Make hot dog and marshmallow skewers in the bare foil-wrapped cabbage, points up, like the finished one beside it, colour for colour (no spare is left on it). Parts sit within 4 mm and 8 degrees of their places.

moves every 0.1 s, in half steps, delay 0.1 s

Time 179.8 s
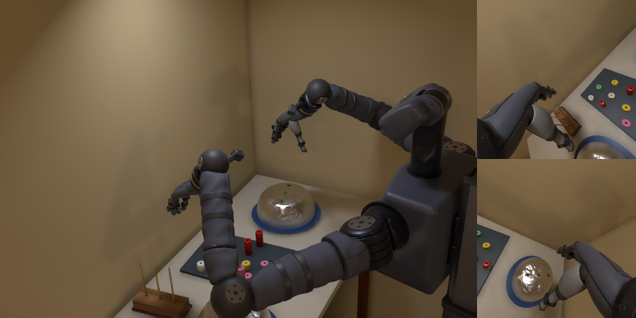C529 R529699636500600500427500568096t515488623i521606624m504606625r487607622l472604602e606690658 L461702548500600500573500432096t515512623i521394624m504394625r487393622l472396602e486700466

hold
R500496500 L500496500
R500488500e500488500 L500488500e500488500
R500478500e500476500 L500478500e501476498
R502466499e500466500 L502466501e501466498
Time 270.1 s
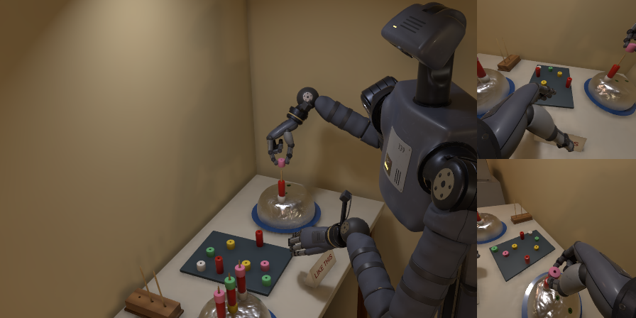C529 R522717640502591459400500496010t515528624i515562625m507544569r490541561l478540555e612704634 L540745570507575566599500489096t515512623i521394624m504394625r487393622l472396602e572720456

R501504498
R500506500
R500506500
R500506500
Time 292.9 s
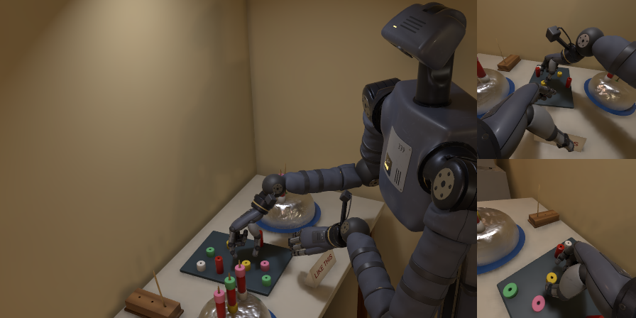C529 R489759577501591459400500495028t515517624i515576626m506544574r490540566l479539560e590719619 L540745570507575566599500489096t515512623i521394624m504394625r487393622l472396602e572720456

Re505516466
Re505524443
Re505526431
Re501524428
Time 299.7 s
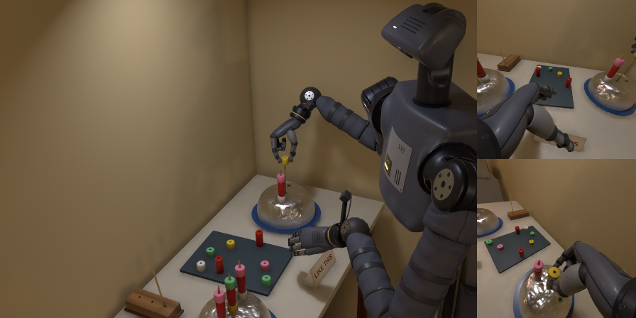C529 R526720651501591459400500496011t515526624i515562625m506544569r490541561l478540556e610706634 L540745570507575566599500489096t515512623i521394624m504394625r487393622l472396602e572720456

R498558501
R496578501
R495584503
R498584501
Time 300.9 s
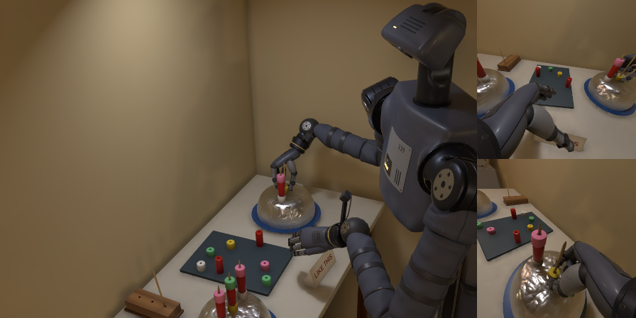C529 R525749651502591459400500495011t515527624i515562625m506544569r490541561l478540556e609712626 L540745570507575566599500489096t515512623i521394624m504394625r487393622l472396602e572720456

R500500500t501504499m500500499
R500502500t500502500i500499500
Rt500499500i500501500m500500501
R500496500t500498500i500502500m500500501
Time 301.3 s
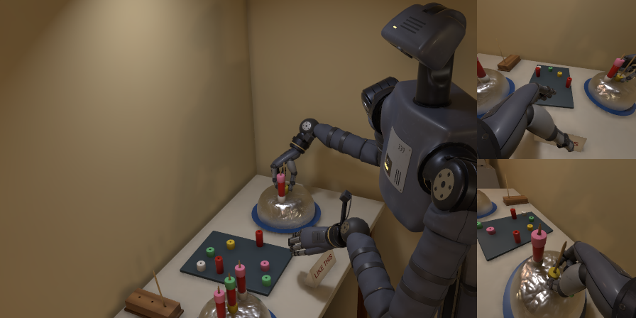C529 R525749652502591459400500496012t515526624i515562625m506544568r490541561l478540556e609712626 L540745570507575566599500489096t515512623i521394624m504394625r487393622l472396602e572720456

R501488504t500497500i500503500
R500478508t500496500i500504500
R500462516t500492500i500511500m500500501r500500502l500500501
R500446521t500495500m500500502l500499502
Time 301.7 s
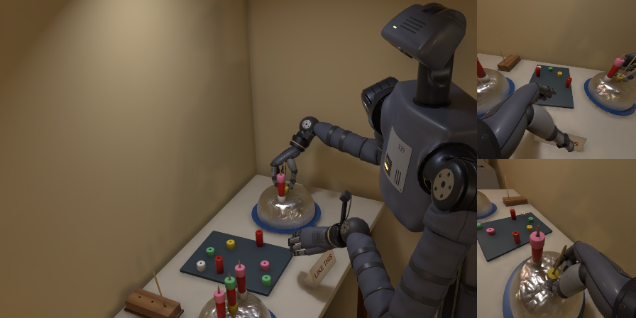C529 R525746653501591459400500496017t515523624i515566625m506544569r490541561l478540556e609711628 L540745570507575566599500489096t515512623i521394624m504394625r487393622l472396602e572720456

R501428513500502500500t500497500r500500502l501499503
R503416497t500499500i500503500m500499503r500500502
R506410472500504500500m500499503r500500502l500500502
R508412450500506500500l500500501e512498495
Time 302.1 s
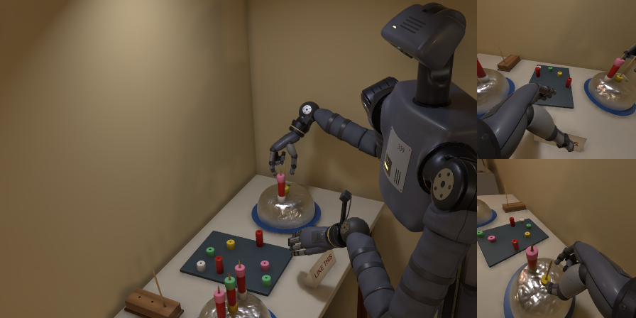C529 R525730654501591460400500497026t515518624i515575625m506543572r490541564l479539558e610707632 L540745570507575566599500489096t515512623i521394624m504394625r487393622l472396602e572720456

R505418435498508499500r500499501e509504490
R497428429498508499500r500499501e505504491
R481464420498508499500e498512483
R466502414500510500500
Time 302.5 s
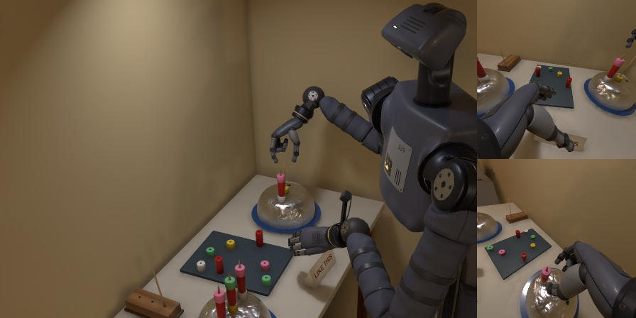C529 R525714640498592460400500503026t515518624i515576625m506543574r490540566l479539559e611709629 L540745570507575566599500489096t515512623i521394624m504394625r487393622l472396602e572720456

R456536417500512500500
R452554427500512500500
R451568437498512499500
R452574441500510500500
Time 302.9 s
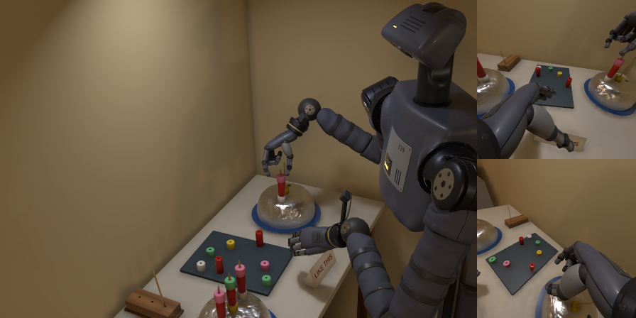C529 R516722623496591460401500511026t515518624i515576625m506543574r490540566l479539559e610715620 L540745570507575566599500489096t515512623i521394624m504394625r487393622l472396602e572720456

R451576443499510502500
R453576444499510502500
R455576446500510500500
R459574453500508500500e481524443
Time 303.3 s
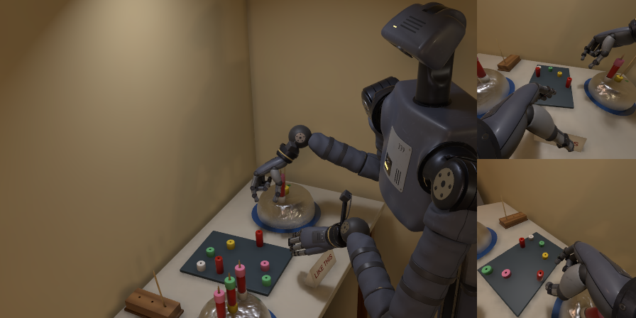C529 R506738611493591460402500518026t515518624i515576625m506543574r490540566l479539559e606721609 L540745570507575566599500489096t515512623i521394624m504394625r487393622l472396602e572720456

R475566470502506501500e491516458
R489554487e506504487
R499532498e509498505
R502510501
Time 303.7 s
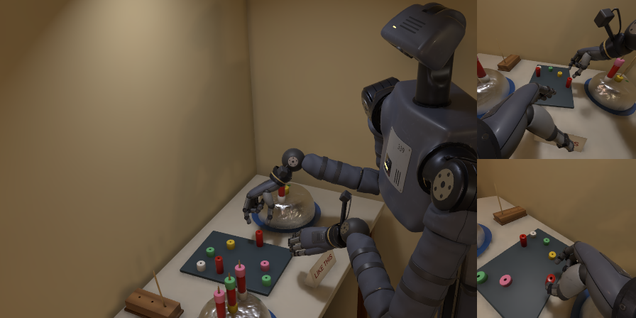C529 R501751606491592461402500522026t515518624i515576625m506543574r490540566l479539559e606722605 L540745570507575566599500489096t515512623i521394624m504394625r487393622l472396602e572720456

hold
hold
hold
R500500500
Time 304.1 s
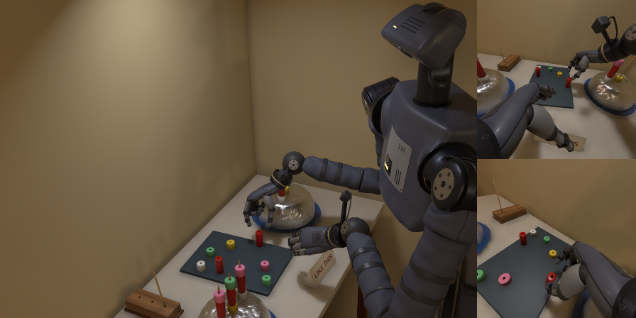C529 R501752606491592461402500522026t515518624i515576625m506543574r490540566l479539559e606722605 L540745570507575566599500489096t515512623i521394624m504394625r487393622l472396602e572720456

R500502500t500504500i500496500
R498516499t500505500
R499530498i500496500
R499542498t500504500i500496500
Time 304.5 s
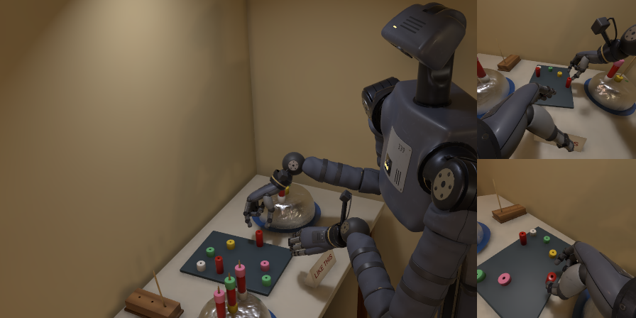C529 R501754606491591461402500522021t515521624i515572625m506543574r490540566l479539559e606722604 L540745570507575566599500489096t515512623i521394624m504394625r487393622l472396602e572720456

R500548500t500503500i500496500e507496506
R502536501t500504500i500496500e508492517
R502522501t500504500i500496500e507492519
Rt500504500i500496500
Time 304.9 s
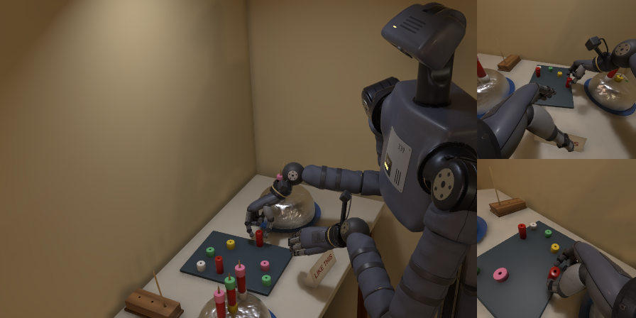C529 R501762605491591461402500522015t515525624i516568625m506543574r490540566l479539559e607721607 L540745570507575566599500489096t515512623i521394624m504394625r487393622l472396602e572720456

Rt500504500i500495500
Rt500504500i500495500
Rt500504500i500495500
Rt500502499i500497499
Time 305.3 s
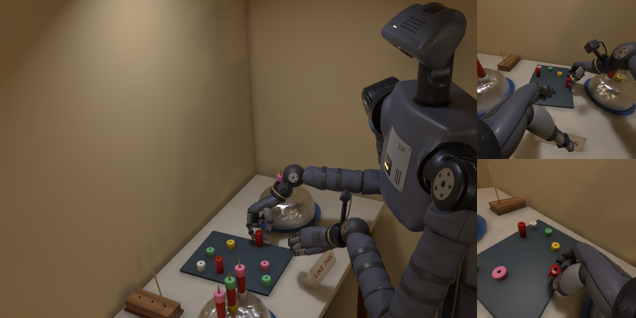C529 R501763605491592461402500522009t515529625i516563626m507543574r490540566l479539559e607721607 L540745570507575566599500489096t515512623i521394624m504394625r487393622l472396602e572720456

Rt500504499i500496499m500500498r500501498l500500498
R500496500t500506499i501494499m500500497r500500497
R500472500m500500497r500500497l501500497
R499446502m500500497r500500497l501501498
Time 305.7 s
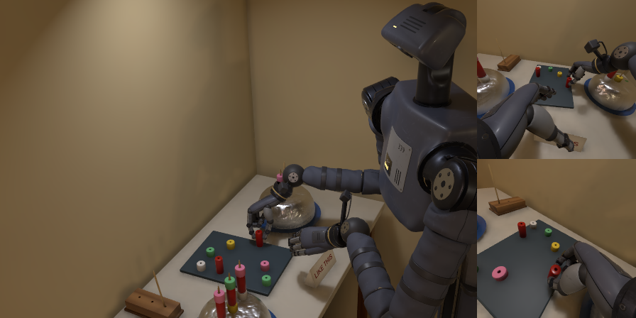C529 R501762605491591461402500522008t515530625i516562626m507543572r490540564l478539558e607721607 L540745570507575566599500489096t515512623i521394624m504394625r487393622l472396602e572720456

R503426513500498500500
R507418527
R511416544498496499500
R515418560498494499500
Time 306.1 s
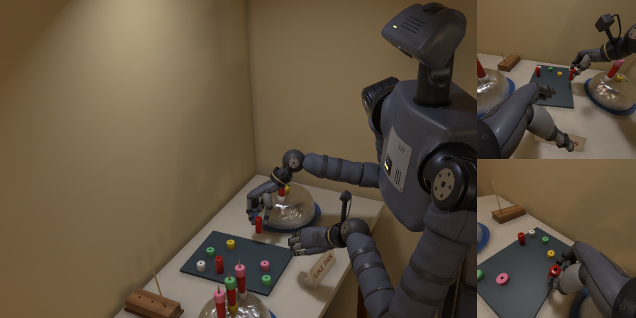C529 R502746609491592461402500521008t515530625i516562626m507543569r490540561l479540556e607718615 L540745570507575566599500489096t515512623i521394624m504394625r487393622l472396602e572720456

R517418567500494500500
R517418567500494500500e491472556
R515418566500494500500
R515418566500494500500
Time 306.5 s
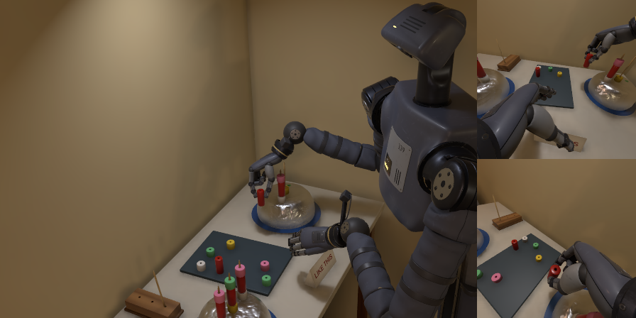C529 R505729623493591460401500517008t515530625i516562626m507543569r490540561l479540556e605712627 L540745570507575566599500489096t515512623i521394624m504394625r487393622l472396602e572720456

R520422570500494500500
R526428571500494500500
R537438575501492498500
R548450575501492498500
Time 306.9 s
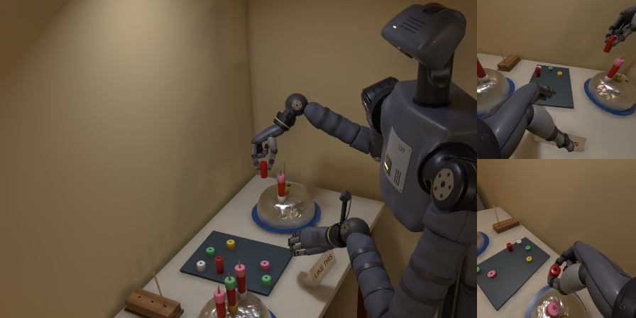C529 R510713638495591460401500512008t515530625i516562626m507543569r490540561l479540556e604704637 L540745570507575566599500489096t515512623i521394624m504394625r487393622l472396602e572720456

R557470572500492500500
R562488563500492500500
R557504549500494500500
R548512536500496500500
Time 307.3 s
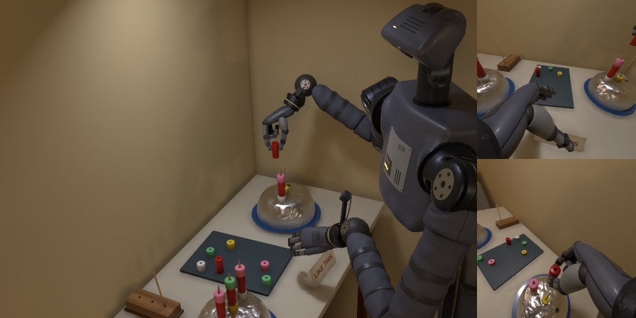C529 R522707653497591460400500507008t515530625i516562626m507543569r490540561l479540556e609701639 L540745570507575566599500489096t515512623i521394624m504394625r487393622l472396602e572720456

R535514524501496498500
R523512515
R511506507
R504502501
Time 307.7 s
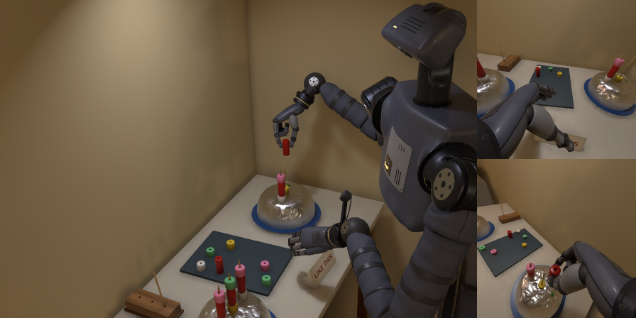C529 R529710658498592460400500505008t515530625i516562626m507543569r490540561l479540556e611701638 L540745570507575566599500489096t515512623i521394624m504394625r487393622l472396602e572720456

hold
hold
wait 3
R494502486
R485504471
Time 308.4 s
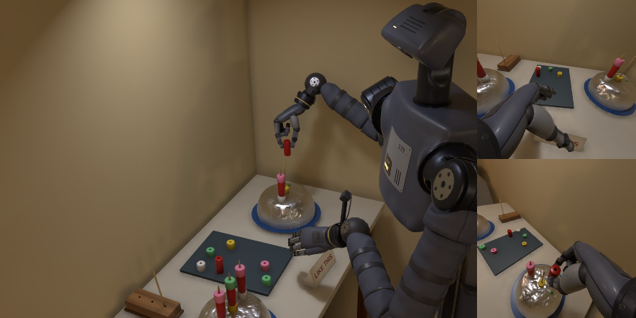C529 R529710658498592460400500505008t515530625i516562626m507543569r490540561l479540556e612701638 L540745570507575566599500489096t515512623i521394624m504394625r487393622l472396602e572720456

R486506469
R488504476
R494504486
R498504493
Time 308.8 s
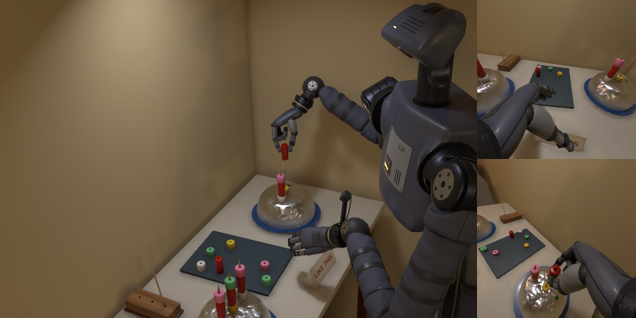C529 R526711652499592460400500505008t515530625i516562626m507543569r490540561l479540556e611703637 L540745570507575566599500489096t515512623i521394624m504394625r487393622l472396602e572720456

R499506498t501505498i500495498m500501499r500501499l500500499
R500506500
R500506500
R500508500
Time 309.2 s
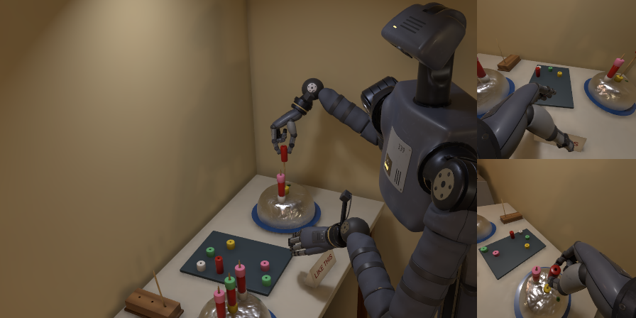C529 R526712652498592460400500505008t515530624i515562626m507544569r490541561l479540555e612703636 L540745570507575566599500489096t515512623i521394624m504394625r487393622l472396602e572720456

R500510500
R500512500
hold
hold
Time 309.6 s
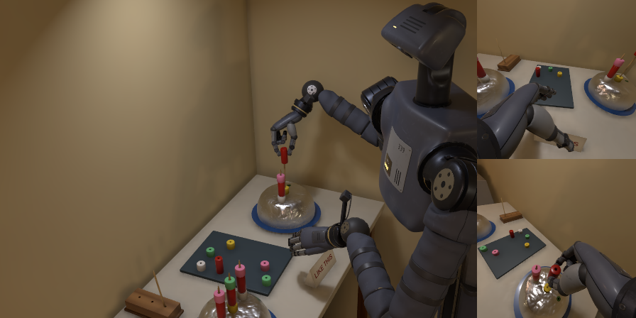C529 R526715652498592460400500505008t515530624i515562625m507544568r490541560l479540555e612704635 L540745570507575566599500489096t515512623i521394624m504394625r487393622l472396602e572720456

hold
hold
R500522500
R501548498
R499566498
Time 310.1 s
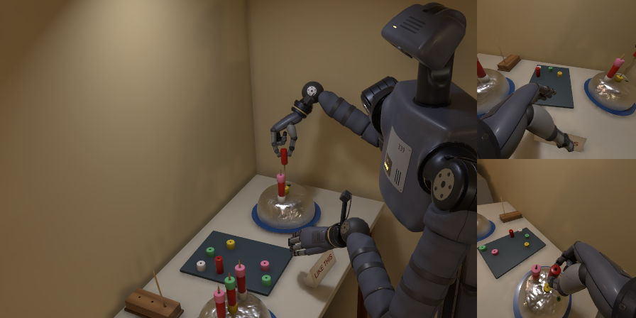C529 R526718652499592460400500505008t515530624i515562625m507544568r490541560l479540555e612705633 L540745570507575566599500489096t515512623i521394624m504394625r487393622l472396602e572720456

R498570499
R500566500
R501558498
R501544498
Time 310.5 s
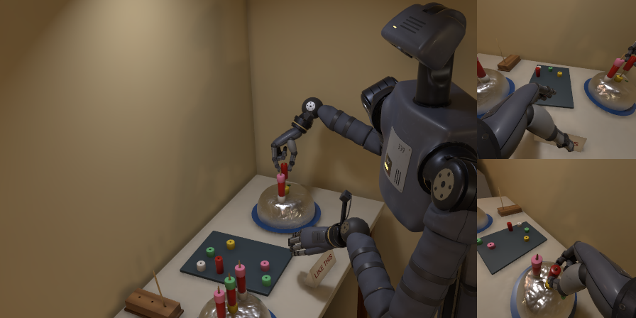C529 R525732652499591460400500505008t515530624i515562625m507544568r490541560l479540555e613709629 L540745570507575566599500489096t515512623i521394624m504394625r487393622l472396602e572720456

R500528500
R500512500
R500504500
hold
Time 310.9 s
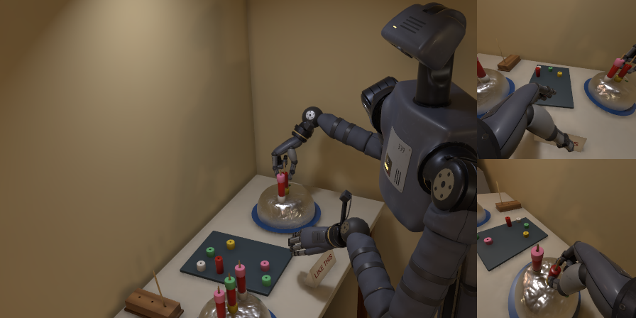C529 R525737651498592460400500505008t515530624i515562625m507544568r490541560l479540555e613709628 L540745570507575566599500489096t515512623i521394624m504394625r487393622l472396602e572720456

hold
R500500500t500504499i500496499
R500502500t500501500i500499500
R500500500t500499500i500501500
R500494500t500498500i500502500
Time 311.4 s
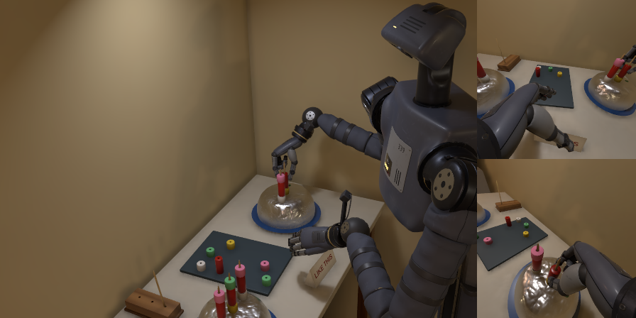C529 R525738651498592460400500505009t515529624i515563626m507544568r490541560l479540555e613710627 L540745570507575566599500489096t515512623i521394624m504394625r487393622l472396602e572720456

R501486504t500497500i500503500
R502478509t500496500i500504500
R502462517t500489500i500512500m500500502r500500502l500500502
R500444521t500492500m500499504
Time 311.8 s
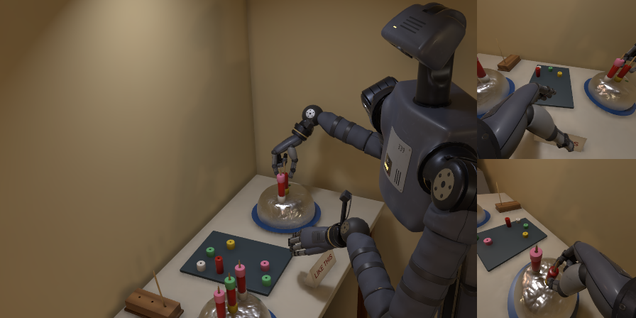C529 R525734653498592460400500505015t515525624i515567626m507544569r490541561l479540555e613708630 L540745570507575566599500489096t515512623i521394624m504394625r487393622l472396602e572720456

R493426517
R484412504t500498500m500500503r500500502l500500502
R473406484500498500500
R462410467m500500502r499500502
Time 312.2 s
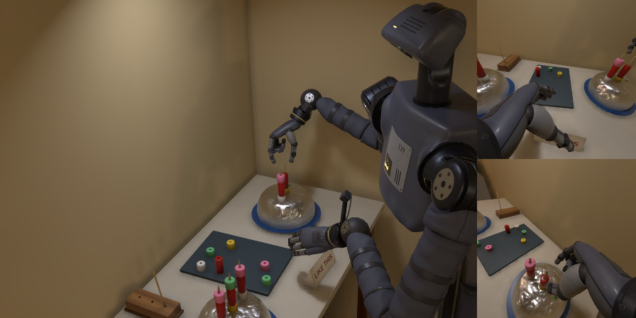C529 R523718655498592460400500505027t515518624i515576626m507544573r490541563l478540558e609703637 L540745570507575566599500489096t515512623i521394624m504394625r487393622l472396602e572720456

R445434450l500500501
R431468435498498499500r500499502
R426506430498496499500l500499501
R426532432499496502500e456514494
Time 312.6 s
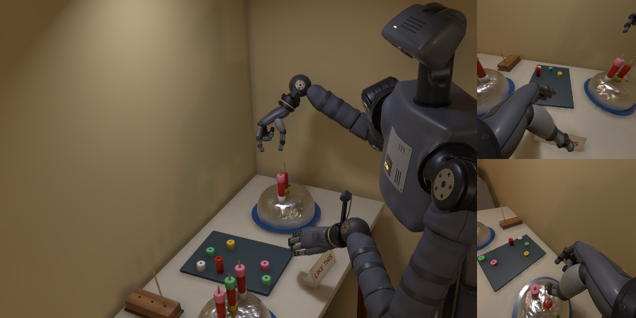C529 R511707643500592460400501503027t515517624i515576626m507543574r490540565l478540559e600701642 L540745570507575566599500489096t515512623i521394624m504394625r487393622l472396602e572720456

R429550435l501499501
R431560435499498502500
R433564436
R434566438500498500500
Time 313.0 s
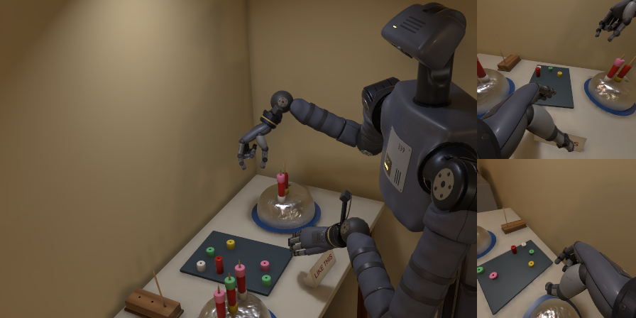C529 R496717629500591460400501500027t515517624i515576626m507543574r490540566l479539560e591705639 L540745570507575566599500489096t515512623i521394624m504394625r487393622l472396602e572720456

R434568440
R434568440499498502500
R434568438499498502500
R435568436501498502500
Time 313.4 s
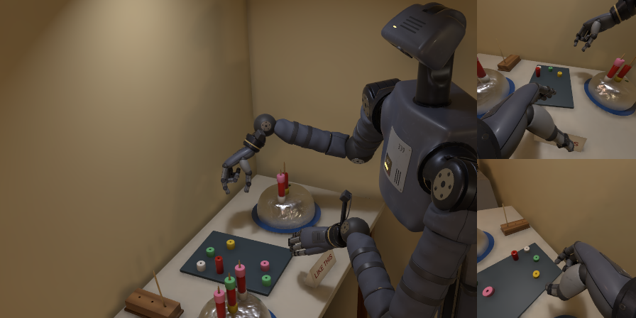C529 R482731616501591459400501499027t515517624i515576626m507543574r490540566l479539560e581709633 L540745570507575566599500489096t515512623i521394624m504394625r487393622l472396602e572720456

R433566436501498502500
R434566438499498502500
R435568441500498500500
R442570447500498500500
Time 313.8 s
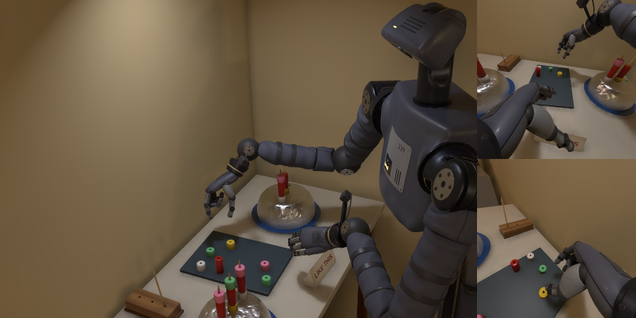C529 R468745603502591459400500497027t515517624i515576626m507543574r490540566l479539560e569713624 L540745570507575566599500489096t515512623i521394624m504394625r487393622l472396602e572720456

R463566463
R483558481
R495536495
hold
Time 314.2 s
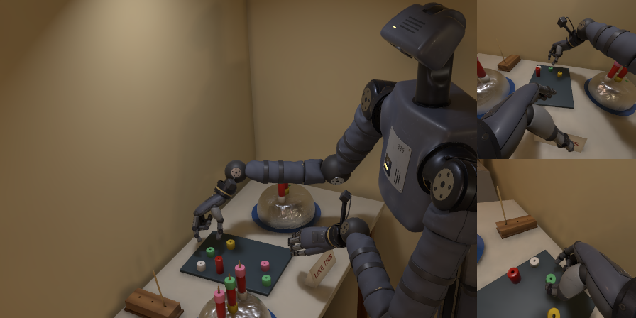C529 R461758596502591459400501496027t515517624i515576626m507543574r490540566l479539560e564715618 L540745570507575566599500489096t515512623i521394624m504394625r487393622l472396602e572720456

hold
hold
R502516499t500504500i500495500
R502530499t500505500i500494500
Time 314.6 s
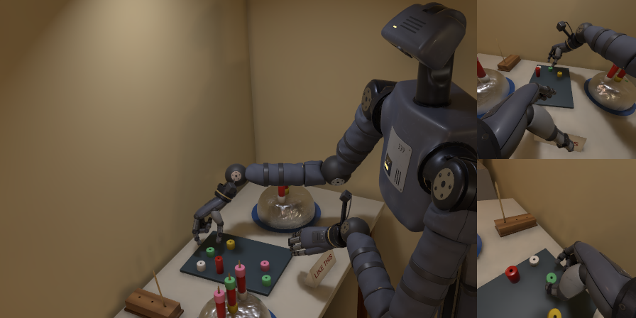C529 R461759596502591459400500496027t515517624i515576626m507543574r490540566l479539560e564715617 L540745570507575566599500489096t515512623i521394624m504394625r487393622l472396602e572720456

R502540499i500494500
R502538501t500504500i500494500
R502530501t500504500i500494500
R500518500t500504500i500494500
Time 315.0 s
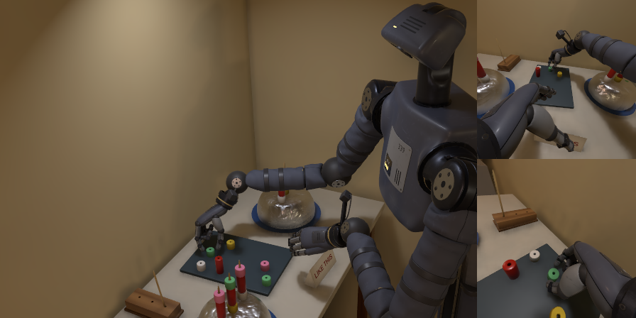C529 R462767596502591459400500496018t515523624i515568626m507543574r490540566l479539560e564716615 L540745570507575566599500489096t515512623i521394624m504394625r487393622l472396602e572720456

R498508499t500504500i500494500
Rt500504500i500494500
Rt500501500i500497499
Rt500504499i501495498m500500498r500500498l500501498
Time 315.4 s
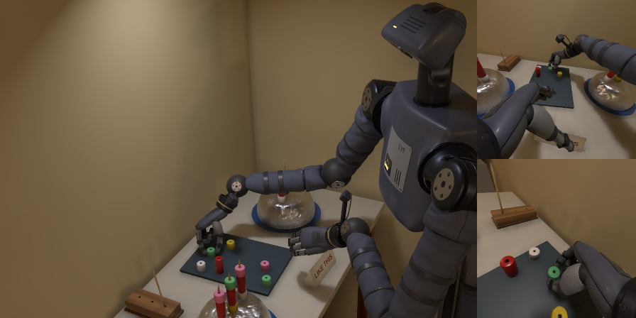C529 R461768596502591459400500496012t515526625i515563626m507543574r490540566l479539560e563716615 L540745570507575566599500489096t515512623i521394624m504394625r487393622l472396602e572720456

R502496501m500500497r500500497l500500497
R502472501t500507499i501494499m500500497r500500497
R501446502m500500497r500500497l500500498e508498508
R513428512
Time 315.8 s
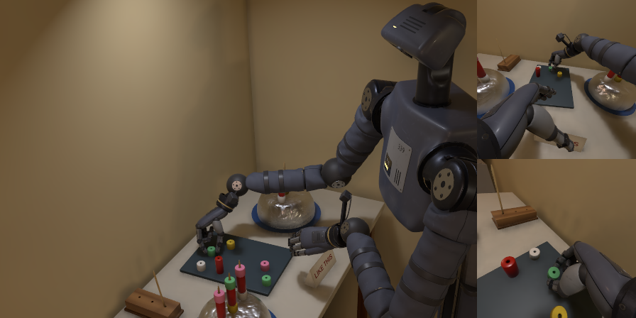C529 R462764596502591459400500496011t515526624i516562626m507544571r490540563l479539557e564716616 L540745570507575566599500489096t515512623i521394624m504394625r487393622l472396602e572720456

R529422524t501505499m500500497r500501498l500501498
R547426542
R560434554
R565436559
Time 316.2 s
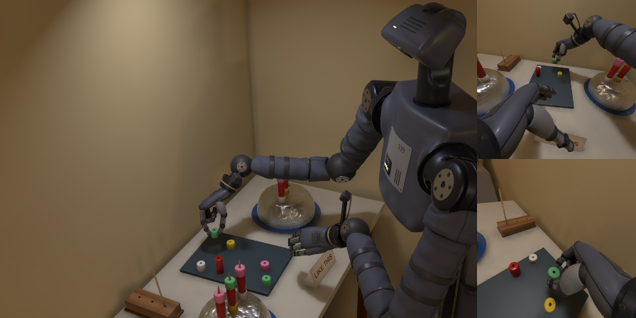C529 R469749603501591459400500496010t515527624i516561626m507544568r490541561l478540555e573713625 L540745570507575566599500489096t515512623i521394624m504394625r487393622l472396602e572720456

R565436559
R565438559
R565438559
R565438559
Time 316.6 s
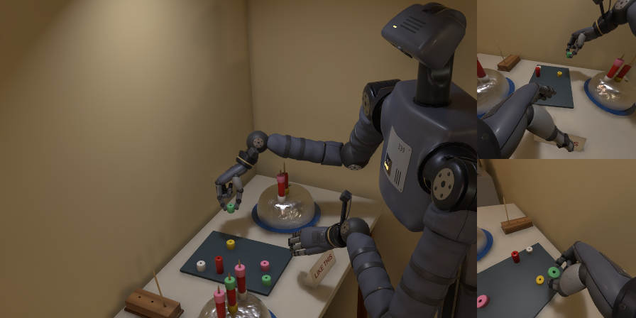C529 R483735616501591459400500496010t515527624i516561626m507544568r490541561l478540555e585708635 L540745570507575566599500489096t515512623i521394624m504394625r487393622l472396602e572720456

R565438559e548476528
R565438559e544478522
R564438561e542478520
R566440562
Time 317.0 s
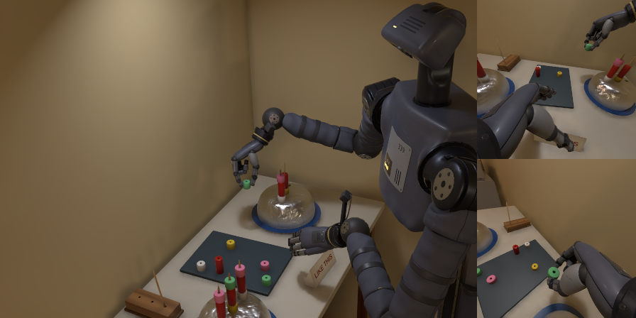C529 R496722629501591459400500496010t515527624i516561626m507544568r490541561l478540555e595703640 L540745570507575566599500489096t515512623i521394624m504394625r487393622l472396602e572720456

R568444562
R571454567
R574464570
R573484568
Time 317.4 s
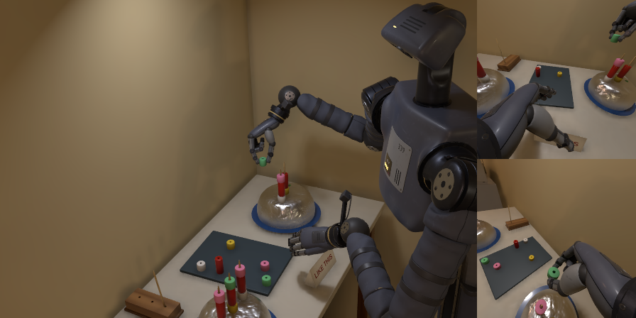C529 R511711643501591459400500496010t515527624i516561626m507544568r490541561l478540555e604699642 L540745570507575566599500489096t515512623i521394624m504394625r487393622l472396602e572720456

R568502562
R556518553
R543526541
R530526527
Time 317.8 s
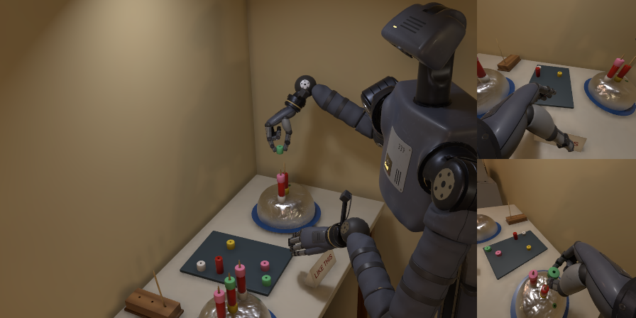C529 R524712655501591459400500496010t515527624i516561626m507544568r490541561l478540555e610699641 L540745570507575566599500489096t515512623i521394624m504394625r487393622l472396602e572720456

R518520517
R508512508
hold
hold
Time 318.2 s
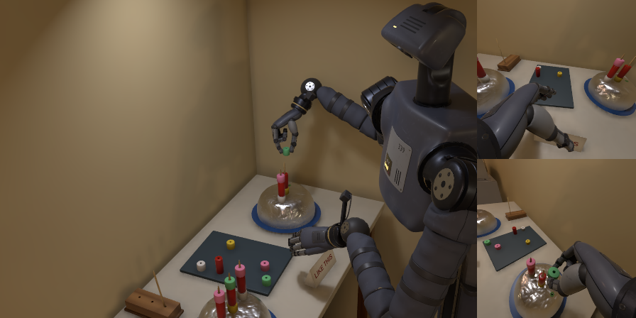C529 R527715659502591459400500496010t515527624i516561626m507544568r490541561l478540555e611700640 L540745570507575566599500489096t515512623i521394624m504394625r487393622l472396602e572720456

hold
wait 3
R496500484
R490502470
R488504468
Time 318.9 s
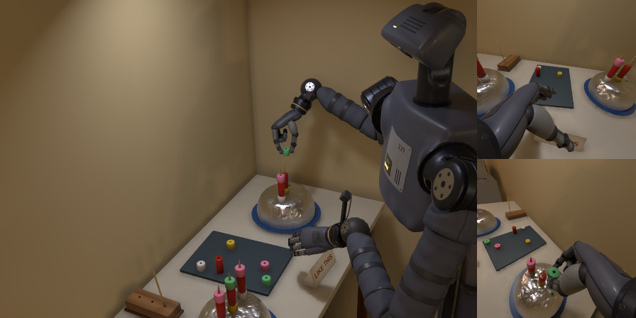C529 R527716656502591459400500496010t515527624i516561626m507544568r490541561l478540555e611701639 L540745570507575566599500489096t515512623i521394624m504394625r487393622l472396602e572720456

R490504475
R496506484
R500506494
R501506498t502505499i500496499
